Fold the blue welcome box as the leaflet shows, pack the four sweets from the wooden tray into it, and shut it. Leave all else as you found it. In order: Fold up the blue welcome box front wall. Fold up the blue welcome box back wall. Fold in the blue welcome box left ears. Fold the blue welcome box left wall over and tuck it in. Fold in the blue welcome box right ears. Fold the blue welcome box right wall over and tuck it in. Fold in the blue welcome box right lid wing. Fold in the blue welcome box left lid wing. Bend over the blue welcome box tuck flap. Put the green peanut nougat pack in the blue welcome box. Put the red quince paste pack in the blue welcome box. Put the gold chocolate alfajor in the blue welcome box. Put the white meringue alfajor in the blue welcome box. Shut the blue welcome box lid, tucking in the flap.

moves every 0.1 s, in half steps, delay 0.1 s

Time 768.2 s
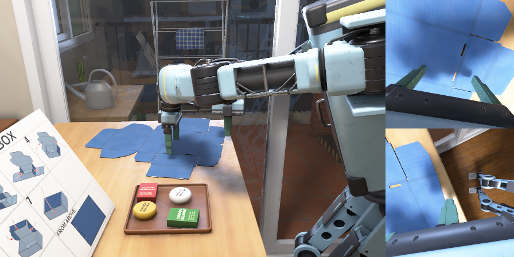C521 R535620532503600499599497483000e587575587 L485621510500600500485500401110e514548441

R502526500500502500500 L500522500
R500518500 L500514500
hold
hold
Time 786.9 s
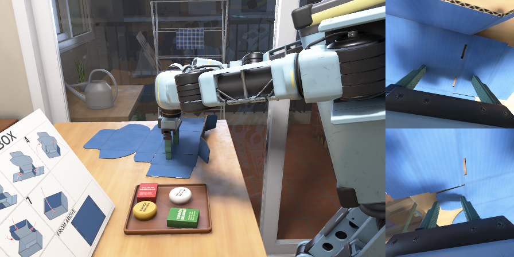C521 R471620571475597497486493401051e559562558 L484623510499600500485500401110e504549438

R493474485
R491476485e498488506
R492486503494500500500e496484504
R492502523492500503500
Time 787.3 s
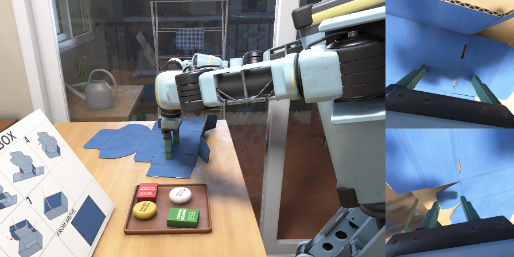C521 R470615569475597497486493401050e559559559 L484623510499600500485500401110e504549438

R494528525492500501500
R495546510494498500500
R493534492
R492508481
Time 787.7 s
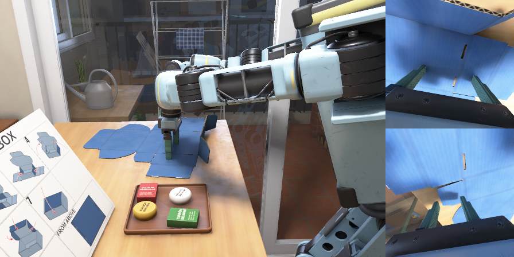C521 R469620572474596492486488402050e557559556 L484623510499600500485500401110e504549438

R490488479502500498500
R490480477502500494500
R488476471500500494500
R485478467500498496500
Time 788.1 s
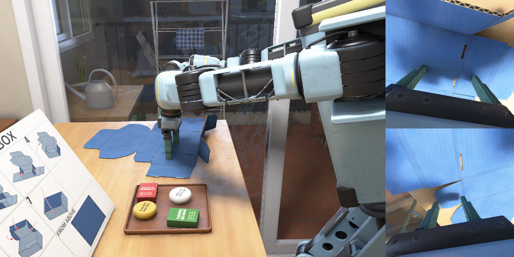C521 R469617570477597495485492401051e555557555 L484623510499600500485500401110e504549438

R483480461502498494500
R485484457502498494460
R487490465504498494460
R493494485506500496460
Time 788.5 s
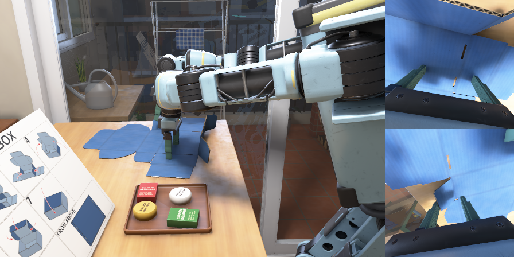C521 R466611563481598498486495401039e552555552 L484623510499600500485500401110e504549438

R495494492506500498468
R496496494504500498500
hold
hold
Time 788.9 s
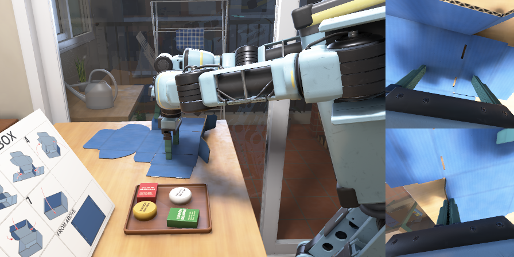C521 R466610561483599502486500401002e551554551 L484623510499600500485500401110e504549438

hold
R508494501502500504500
R522490500503500508507
R536490499501500510500
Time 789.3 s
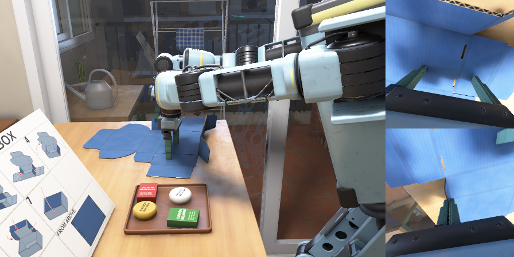C521 R467610561479598504486501401002e556558556 L485623510500600501485501401110e504549438

R544490495499500508500
R548498492501498508500e560526550
R552506492501498508507
R554520492501498508500
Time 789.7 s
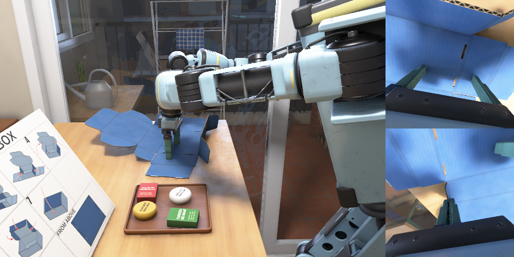C521 R476607560469595505485500401003e570564567 L485623510500600500483500401110e504549438

R552530492501498510500
R548544492501498508500
R542552495501498508500
R532554496501498508500
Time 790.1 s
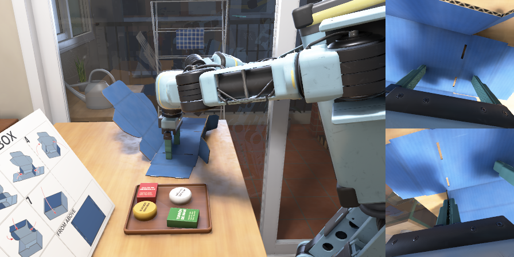C521 R486610558459591506485500401003e583571573 L485623510499600500483500401110e505549439

R522554496500498506500
R516552497500500502500
R508550499500500500500
R502538500
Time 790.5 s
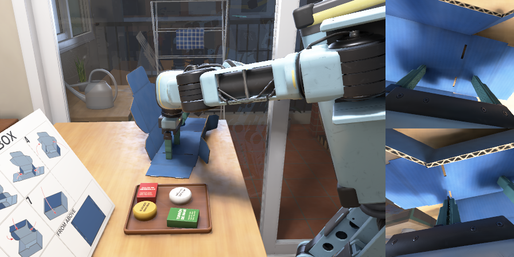C521 R491617558453588507485500401003e590575574 L485623510499600500483500401110e505549438

R500538498
R500540498500500496507
R498536498
R496528500
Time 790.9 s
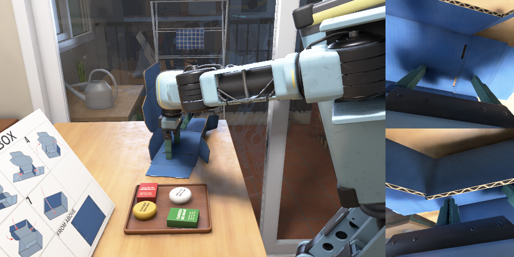C521 R492621557452587507485500401003e591577573 L485623510499600500483500401110e505549438

hold
R494520500
hold
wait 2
R494520500500500496490 L504506494500504498480
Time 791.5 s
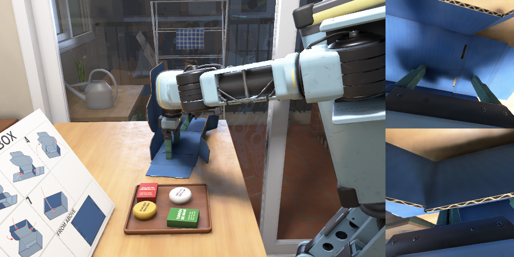C521 R492622557452587507486500401003e591577573 L485623510499600500483500401110e505549439

L511482489500510498500
L524464478500518500500
L534462469500528500500
L525478466504546502500e472480450
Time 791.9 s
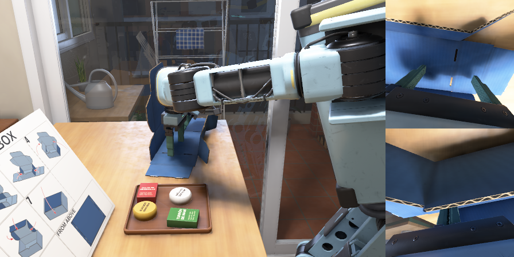C521 R491622557452588507486500401002e591577573 L490617506499600501470500405096e499546430

L508494469506562502500e476486452
L496502470508576503500e480494451
L496506470508582505500e482498449
L494502472510584505500e484496449
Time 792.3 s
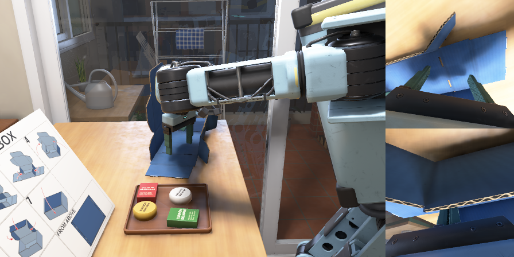C521 R491622557452588507486500401002e591576573 L491616499497600509425504434090e494544419

L496502472510584505500e486498451
L494502470510584505500e488498451
L494504470508584505500e490500453
L494504472508580505500e493502458
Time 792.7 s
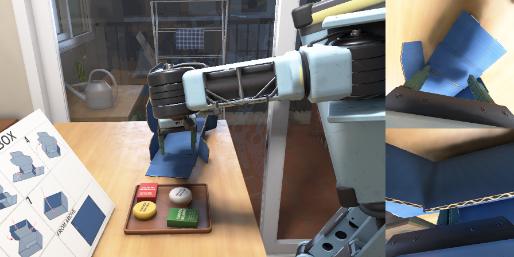C521 R491622557452588507486500401002e591576573 L490616493501599517400503492090e492543408

L494502470510576503520e495504456
L483504461520566494500e497514434
L472508448529556486500e502526416
L466510446533548483500e506532419
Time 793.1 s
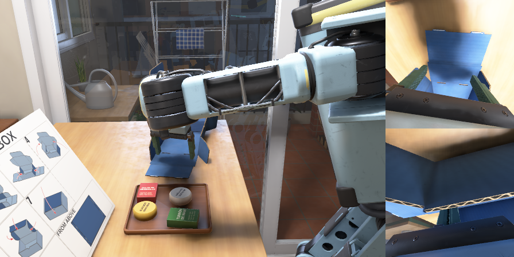C521 R491622557452588507486500401002e591576573 L487616484515595528409502541110e491546395

L464510453531544486500
L456508473523534488500
L444504498513520493500
L456504527
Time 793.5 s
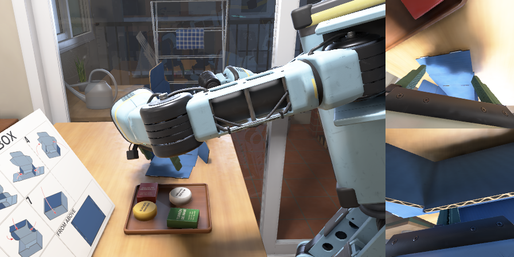C521 R491622557452588507486500401002e591577573 L477617477531587539422500562110e493552389

L480504550
L495502544500500500500
hold
hold
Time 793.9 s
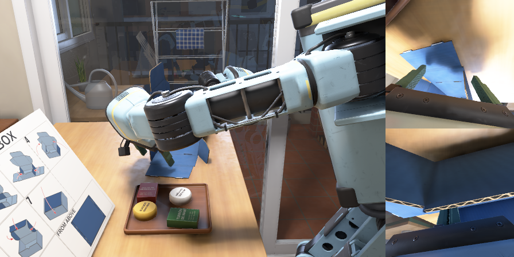C521 R491622557452588507486500401002e591577573 L474617485532587539422500563110e493553398

hold
hold
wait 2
L496504502
hold
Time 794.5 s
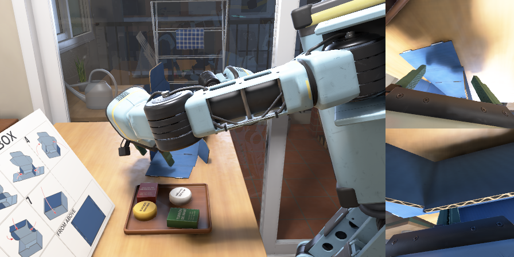C521 R491622557452588507486500401002e591577573 L474617485531587539422500563110e493553398

hold
L518504503511502507500
L539504505521502514500e502506442
L549502506517502511500e502504452
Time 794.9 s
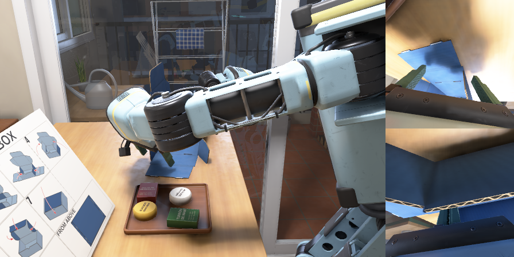C521 R491622557452588507486500401002e591577573 L477618485528586543423494564110e493554392

L549500510508504501500e503502482
L550502520498508502500
L548502524489512509500
L542500529477514520500
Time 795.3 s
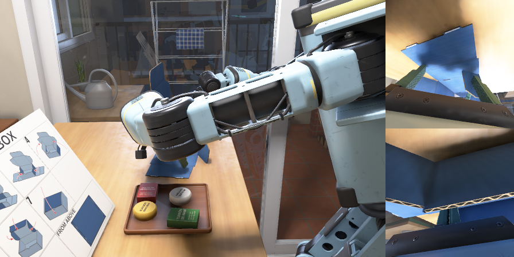C521 R491622557452588507486500401002e591576573 L488618488526585545426487566110e493552392

L534498529466516529500
L537500513454510528500
L540502495449500520500
L533502485461484515500
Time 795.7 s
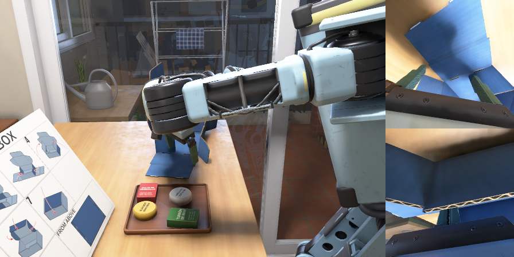C521 R491622557452588507486500401002e591576573 L497617492512598518434494575110e492544409

L525502484477472512500e502478530
L529504484488456507500e499488510
L533506491496442502500e500502500
L520508504502432500500e502510500
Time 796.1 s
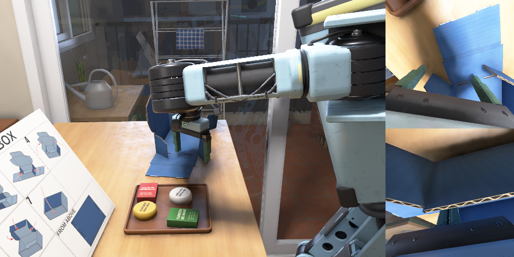C521 R491622557452587507486500401002e591577573 L504618488503600504417500555110e492542413

L497504514504430498500
L474504504502442498500
L455504489500456500500
L443502484500466500500
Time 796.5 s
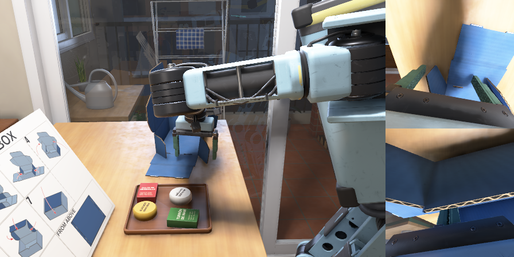C521 R491622557452588507486500401002e591576573 L502619489501600507401500512110e492544411

L441500490502476500500
L444500508502498500500
L454502526500520500480
L469508537502526500500
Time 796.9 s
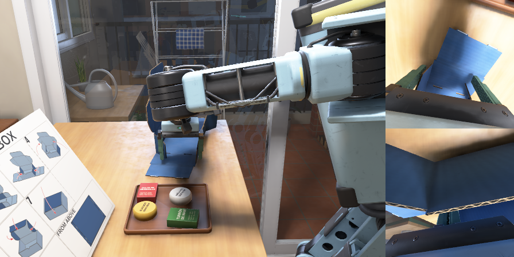C521 R491622557452588507486500401002e591576573 L490619489500600507400500502110e493544412

L485512541506524500469
L495512539506514500500e508504531
L501508538
L506504546
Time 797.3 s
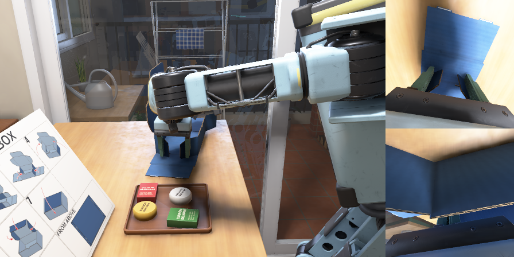C521 R491622557452588507486500401002e591576573 L487621497502599510401500516073e495545419

L508502552
L508500556
L510500557
L510500553
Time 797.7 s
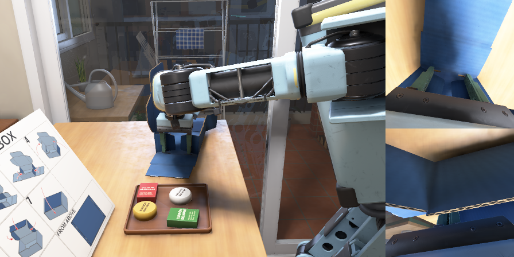C521 R491622557452588507486500401002e591576573 L489621507502599510401500516073e499547430

L508502546
L502502530
L499502516
L498502506
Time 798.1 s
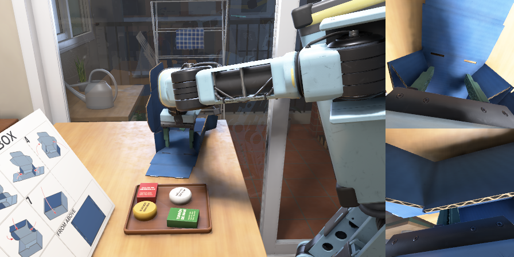C521 R491622557452588507486500401002e591576573 L490621515502599510401500516073e503547436

hold
hold
hold
L494502480500500500490
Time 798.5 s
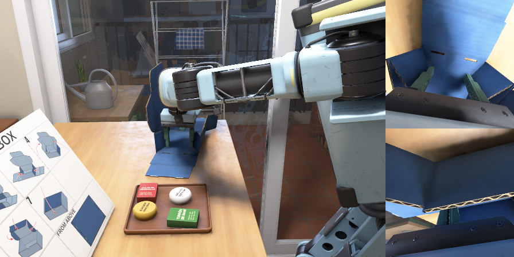C521 R491622557452588507486500401002e591576573 L490621516502599510401500516073e503548436

L491502457500500500490e472492454
L485502433500500500480e463488433
L484500421
L483492415
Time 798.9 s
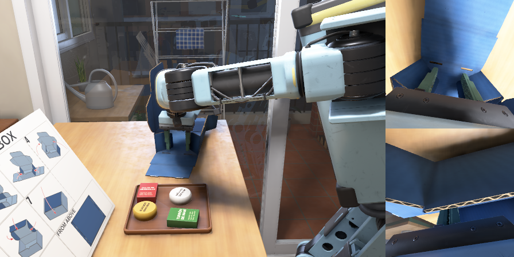C521 R491622557452587507486500401002e591576573 L489621505501599511401499516045e496546423

L481482415498494498466
L474484426494468498500
L467492438488440501500e489482463
L464494445486424501500e492482477
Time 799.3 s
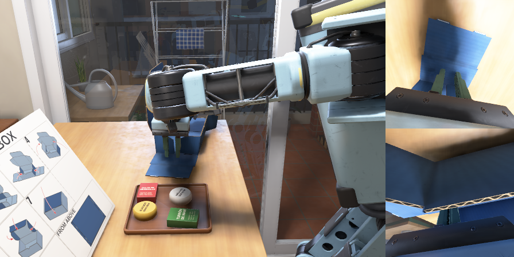C521 R491622557452588507486500401002e591577573 L484618487500600508400500500011e492543408

L464494445488418501500e494488474
L469498442492418499500
L473500442496418498500
L478502444498416498500
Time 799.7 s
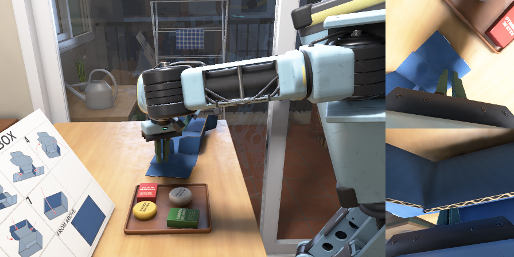C521 R491622557452588507486500401002e591576573 L477617475497600499418498442011e490541401

L482502447500416498500e498498452
L484502453502424500500
L487506459500434500500
L492520471500452498500
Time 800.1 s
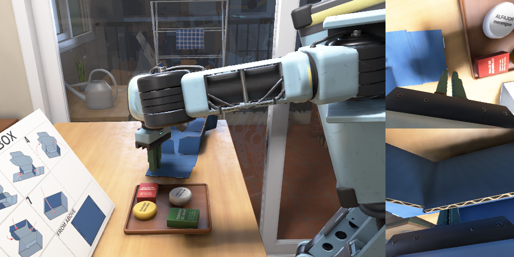C521 R491622557452588507486500401002e591576573 L473617464499600498465498406011e490542391

L493534483500470498500
L495536492500486500500
L498530498
L498518502500500500500
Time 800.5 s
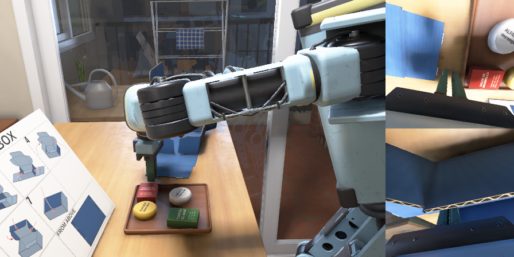C521 R491622557452588507486500401002e591577573 L473623460500600498484498401011e491545390

hold
hold
L507504510500498500500
L515502519
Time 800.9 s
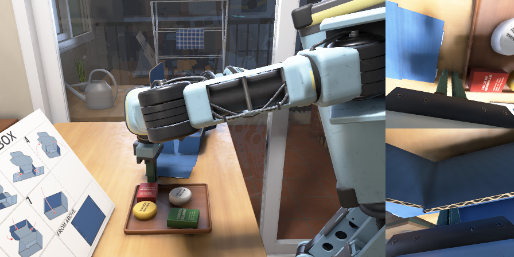C521 R491622557452588507486500401002e591576573 L473624460500600498485498401011e491546390

L516502525
L508502521
L501502516
L501500512
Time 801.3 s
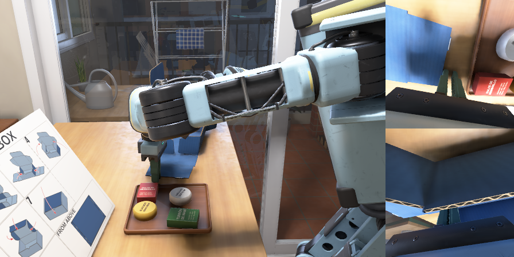C521 R491622557452588507486500401002e591576573 L475624463500600497485497401009e491546393

L501492510504500500500
L501482512506500500500e497486492
L501468514512500501500e497480484
L501462518516502505500
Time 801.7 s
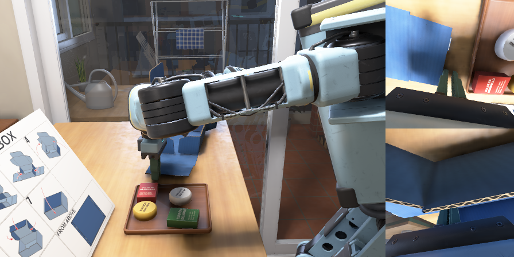C521 R491622558452588507486500401002e591576573 L475620464499600501486500401010e491544391

L502460524522502504500
L504466530528500502500
L505476538534500499500
L506490548536500499518
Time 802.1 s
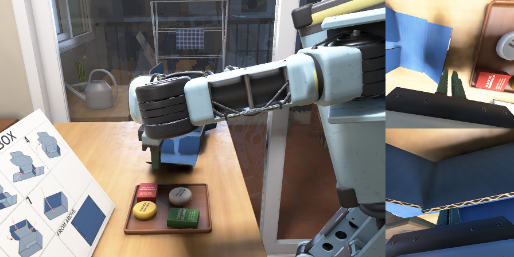C521 R491622558452588507485500401002e591576573 L475613468497598519486518403009e491543384

L508510558538502497500
L508526558536502495526
L502532532514500499500
L501532512490500501500
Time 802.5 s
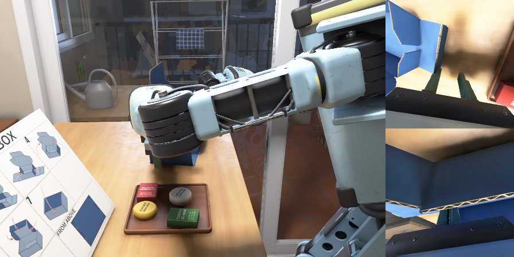C521 R491622558452588508484500401002e591576573 L477615477498592538486538408044e493549382

L500540498466500503500e491490561
L495526492454502504500
L495516492454502504500
L498516496462500501500
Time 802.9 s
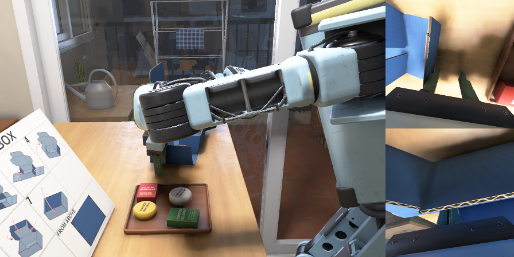C521 R491622558452587508485500401002e591576573 L477622476497599511485510402044e491547397

L498510506476500500500
L499504516
L499502512
hold
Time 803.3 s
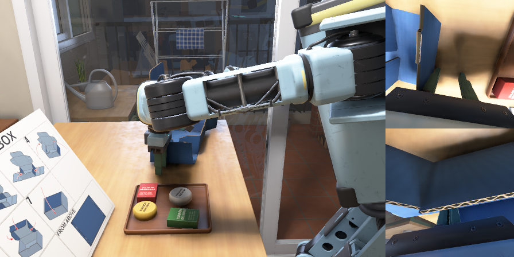C521 R491622558452587508485500401002e591576573 L477623477497600500485500401044e492547404

hold
L498492504511500507500
L498482506523498514500
L499476508537496517500
